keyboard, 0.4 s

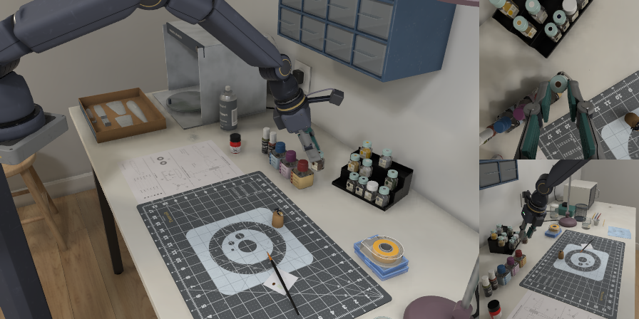R 164 495 869, 42 90 10, -10 16 -98, 21. Camera 614, 0 51 86, 100 1 0

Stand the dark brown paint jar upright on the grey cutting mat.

> a80 f25 s24 x10
